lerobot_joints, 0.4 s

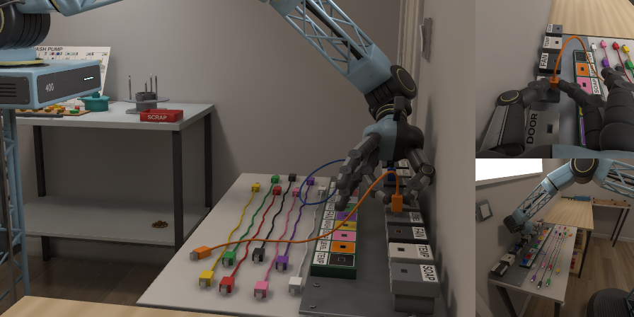R joints 11 70 24 68 96 -80 45, 892 -203 93, 1 -83 -56, -100 -1 -1, 12, tips 0 -21 176, 30 94 177, 0 14 177, -30 95 176. Torso joints 596. Base. Camera 799 -1277 394, -17 96 -22, 98 17 0
{"j1.pos": 11.0, "j2.pos": 69.8, "j3.pos": 23.9, "j4.pos": 68.5, "j5.pos": 96.4, "j6.pos": -79.5, "j7.pos": 45.1, "grip.pos": 8, "thumb_x.pos": 0.0, "thumb_y.pos": -20.9, "thumb_z.pos": 175.9, "index_x.pos": 30.3, "index_y.pos": 94.1, "index_z.pos": 176.5, "middle_x.pos": 0.0, "middle_y.pos": 14.2, "middle_z.pos": 177.4, "ring_x.pos": -30.3, "ring_y.pos": 95.0, "ring_z.pos": 176.2, "t1.pos": 596.1, "forward.pos": 0.0, "left.pos": 0.0, "turn_left.pos": 0.0}

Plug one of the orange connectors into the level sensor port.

{"j1.pos": 11.0, "j2.pos": 70.5, "j3.pos": 23.7, "j4.pos": 68.0, "j5.pos": 96.3, "j6.pos": -79.4, "j7.pos": 45.2, "grip.pos": 0, "thumb_x.pos": 0.0, "thumb_y.pos": -2.5, "thumb_z.pos": 168.4, "index_x.pos": 30.3, "index_y.pos": 94.6, "index_z.pos": 176.3, "middle_x.pos": 0.0, "middle_y.pos": -13.3, "middle_z.pos": 163.9, "ring_x.pos": -30.3, "ring_y.pos": 94.3, "ring_z.pos": 176.2, "t1.pos": 595.9, "forward.pos": 0.0, "left.pos": 0.0, "turn_left.pos": 0.0}
